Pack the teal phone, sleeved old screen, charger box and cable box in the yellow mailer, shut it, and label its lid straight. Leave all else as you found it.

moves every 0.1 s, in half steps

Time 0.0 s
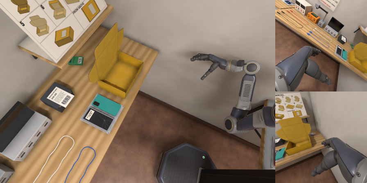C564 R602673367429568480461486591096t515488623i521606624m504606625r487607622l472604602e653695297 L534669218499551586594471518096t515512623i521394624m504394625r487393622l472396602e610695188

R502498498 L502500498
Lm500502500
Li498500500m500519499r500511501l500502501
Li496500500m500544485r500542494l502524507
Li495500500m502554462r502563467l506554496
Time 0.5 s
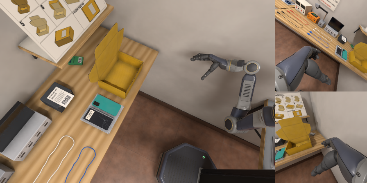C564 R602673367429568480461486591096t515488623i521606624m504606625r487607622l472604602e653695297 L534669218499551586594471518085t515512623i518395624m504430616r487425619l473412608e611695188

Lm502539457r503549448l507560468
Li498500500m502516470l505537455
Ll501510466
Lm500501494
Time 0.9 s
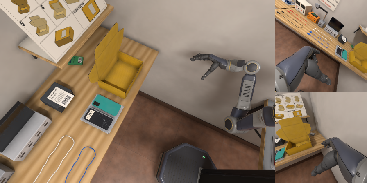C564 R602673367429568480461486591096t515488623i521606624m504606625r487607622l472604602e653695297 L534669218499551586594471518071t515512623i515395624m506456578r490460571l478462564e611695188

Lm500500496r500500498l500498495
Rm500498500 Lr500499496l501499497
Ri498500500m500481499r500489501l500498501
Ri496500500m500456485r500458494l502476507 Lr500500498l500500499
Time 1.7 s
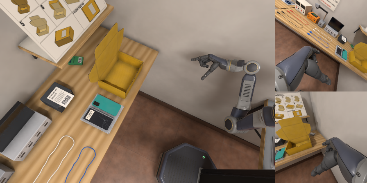C564 R602673367429568480461486591071t515488623i516605624m506544579r490540572l479537569e653695297 L534669218499551586594471518072t515512623i515394624m506456575r490460566l479461560e611695188

Rm500499494
Rm500500496r500500498l500502495
R495498493r500500498l500501497 L497502506498498500500
R486494486503498496500r500500498l501500498 L492506517494494499500
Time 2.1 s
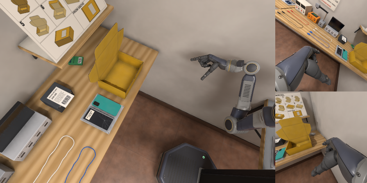C564 R601672366430568480461486591072t515488623i515606624m506544575r490539569l478539561e652695297 L534670220498552585594471520072t515512623i515394624m506456575r490460566l479461560e611695188

R470488472505494493500r500500498 L481516536490488499500
R452482455508490489500r500500498 L470524556484482496500
R441480445510490487500 L462530567480478495500
R437478445510490485500r500501499 L460534571478476495500
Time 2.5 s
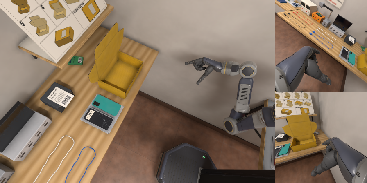C564 R590669356438576480454484587072t515488623i515606624m506544575r490539567l479539560e652695297 L526676232489563577589472536072t515512623i515394624m506456575r490460566l479461560e608695187

R448480452508492487500 L460534573478476495500
R466486467505494493500 L462530571478476497500
R484492484503496496500 L470524558482480498500
R497496494 L480516540488486498500
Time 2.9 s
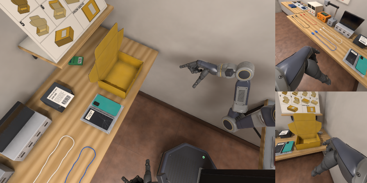C564 R583667351443580481449484585072t515488623i515606624m506544575r490540567l479539560e651694301 L518683246480574564581476553072t515512623i515394624m506456575r490460566l479461560e595693189

L489508521494492499500
hold
R502498498
hold
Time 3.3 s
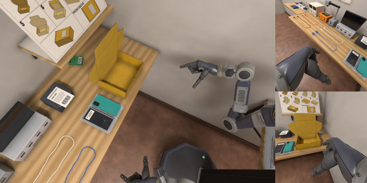C564 R583667350443580481449484585072t515488623i515606624m506544575r490540567l479539560e651694301 L517684248478575563580476556072t515512623i515394624m506456575r490460566l479461560e592692190

hold
hold
L502500498
R502498498
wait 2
R502498498 B501499500
B506496500
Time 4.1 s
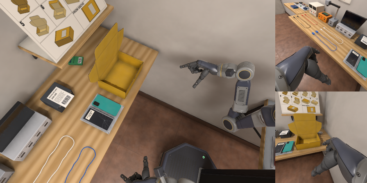C564 R583667351443580481449484585072t515488623i515606624m506544575r490540567l479539560e650694301 L517684248478575563580476556072t515512623i515394624m506456575r490460566l479461560e592692190

L502500498 B514490500
B524483500
B533477501
B540472501
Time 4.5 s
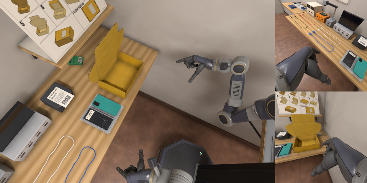C564 R577666360443580481449484585072t515488623i515606624m506544575r490540567l479539560e644694311 L511684256478574563580476556072t515512623i515394624m506456575r490460566l479461560e586692200

B546468501
B550465500
B552464500
B553463501
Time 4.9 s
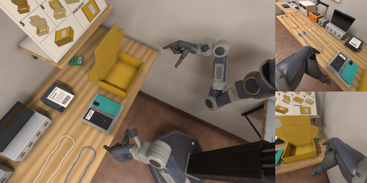C564 R562667382443580480449484585072t515488623i515606624m506544575r490540567l479539560e629694333 L495684279478575563579476556072t515512623i515394624m506456575r490460566l479461560e571692222

B551464501
B548466501
B543470500
L505498495500500500500 B537474500
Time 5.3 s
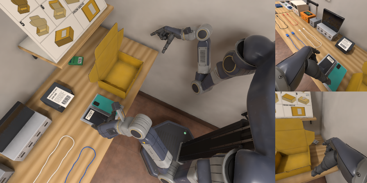C564 R547667404443580480449485584072t515488623i515606624m506544575r490540567l479539560e614694355 L481684301478575562579476556072t515512623i515394624m506456575r490460566l479461560e557692243

L503498494 B529480500
B520486501
B510493500
hold
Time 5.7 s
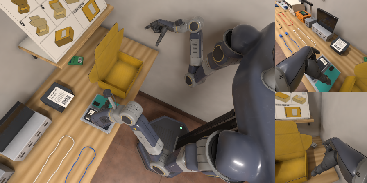C564 R540667414443580480449485584072t515488623i515606624m506544575r490540567l479539560e608694364 L474684311478575562579476556072t515512623i515394624m506456575r490460566l479461560e550692253

hold
hold
hold
hold
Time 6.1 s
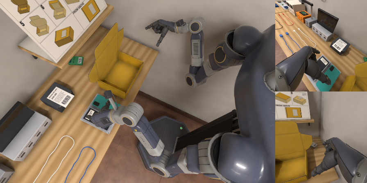C564 R541667413443580480449484584072t515488623i515606624m506544575r490540567l479539560e608694364 L475684309478575563579476556072t515512623i515394624m506456575r490460566l479461560e550692253

hold
hold
hold
hold
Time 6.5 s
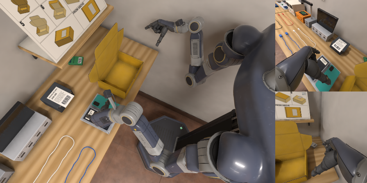C564 R541667413443580480449484584072t515488623i515606624m506544575r490540567l479539560e608694364 L475684310478575562579476556072t515512623i515394624m506456575r490460566l479461560e550692253

hold
L503506505498496500500t500499500i500501500
L506516513494490501500t500497501i500503501
L513528524490484501500t500487503i500513503m500500499r500500499l500500499
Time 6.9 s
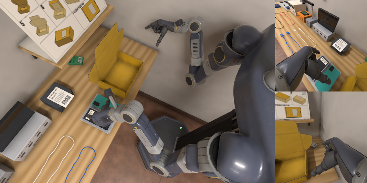C564 R541667413443580480449484584072t515488623i515606624m506544575r490540567l479539560e608694364 L475686311476576560577478559070t515511623i515396624m506456575r490460566l479461560e550692253

L518538533486478500500t500496501i500504501r499500500l501500500
L519544539484474500500t500499500r499500500
L517548541482472501500t500500499i500499499r500500501
L517548541482472501500t500493501i500508501r500500499l500500499
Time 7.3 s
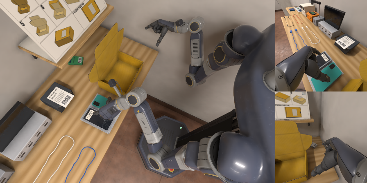C564 R541667413443580480449484584072t515488623i515606624m506544575r490540567l479539560e608694364 L478696319466583545564486575061t515505625i515401625m506456574r490460566l479461560e547691259

L519546541484474500500t500498500i500503500m500500501r501500500l500501500
L517546539484474500500t500493501i500507501m500501500r500500499l500500499
L515544536484476500500t500483501i500517501m500500497r500500497l500500498
L513532526488482500500t500499500i500502500m501500500r499500500l500499500
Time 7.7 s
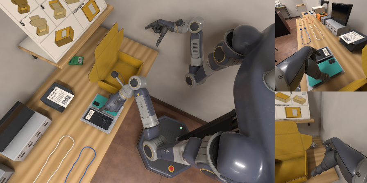C564 R541667413443580480449484584072t515488623i515606624m506544575r490540567l479539560e608694364 L481706327458587526548497588045t515495626i515413627m506457573r490460565l479461558e541687269

L508518515494488501500t500490500i500510500m500500499r500500499l500500499
L505508505t500509498i500489498m500500502r500500502l500500502
Li500491499
hold
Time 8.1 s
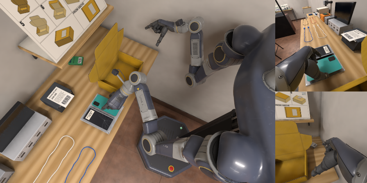C564 R541667413443580480449484584072t515488623i515606624m506544575r490540567l479539560e608694364 L482709329456588521543500590049t515497625i515409626m506457574r490460566l478461560e540685273

hold
L500518498t500501500
L502534498
L502536498500498500500
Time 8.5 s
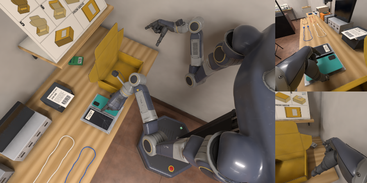C564 R541667413443580480449484584072t515488623i515606624m506544575r490540567l479539560e608694364 L482713329457588521543500590054t515500624i515406626m506456574r490460566l478461560e542686272

L500530498
L500524498500500500500
L502516498
L503508496
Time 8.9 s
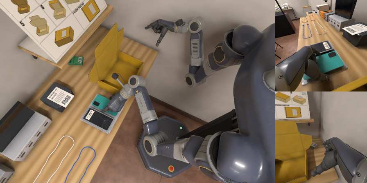C564 R541667413443580480449484584072t515488623i515606624m506544575r490540567l479539560e608694364 L482719329457588520543500590054t515500624i515406626m506456574r490460566l478461560e543687272

hold
hold
Lt500495500i500503500
Lt500494500i500504500
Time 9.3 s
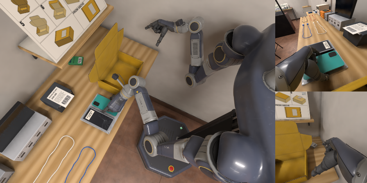C564 R541667413443580480449484584072t515488623i515606624m506544575r490540567l479539560e608694364 L482719329457588520543500590051t515498624i515407626m506456574r490460566l478461560e543687272

Lt500494500i500499500
Lt500495500
Lt500495500
Lt500499500
Lt500493500i500507500m500500499r500500499l501500499
Lt500486500i500515501m500500497r500500497l501500497
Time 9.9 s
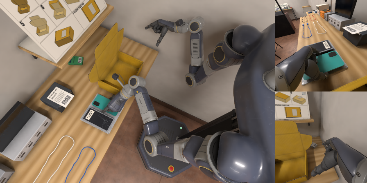C564 R541667414443580480449484584072t515488623i515606624m506544575r490540567l479539560e608694364 L482719329457588521543500590046t515493624i515407626m506456574r490460566l478461560e543687272

Lt501481499i501519501
Lt501481499m500500497r500500497l501500497
Lt501480498i501519500m500500497r500500497l501500497
Lm500500497r500500497
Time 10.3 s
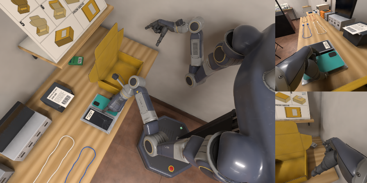C564 R541667413443580480449484584072t515488623i515606624m506544575r490540567l479539560e608694364 L482719329457588520543500590043t515491625i515409626m506456570r490460562l479461556e543687272

Lm500500497r500500497l500500498
Lm500500497r500499497l500500498
hold
L500498498m500500497r500499498l500499498
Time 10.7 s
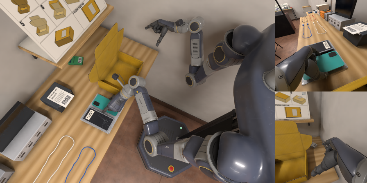C564 R541667413443580480449484584072t515488623i515606624m506544575r490540567l479539560e608694364 L482719329457588520543500590043t515491624i515409626m506456566r490459558l479461553e543687272

L500488498
L500476498500502500500
L500458498500506500500m500499498r500499499l500499499
L502444498500514500500e487498490
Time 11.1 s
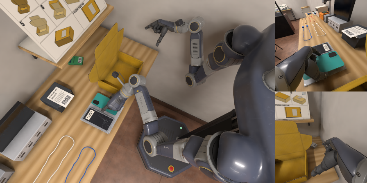C564 R541667413443580480449484584072t515488623i515606624m506544575r490540567l479539560e608694364 L482713329458588522546500589044t515491624i515409626m506456563r490459557l478459551e542687272

L503440496500524500500
L501442496500534500500t502480498r499499499l500499499
L503446505500538500500
L508452513500538502500
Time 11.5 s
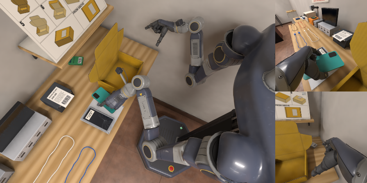C564 R541667413443580480449484584072t515488623i515606624m506544575r490540567l479539560e608694364 L483700330465588532567500574044t515491624i515409626m506455563r490458556l478458551e541687267

L513462524500538502500
L518472533500536500500
L521476539502536500500
L522478543502538500500
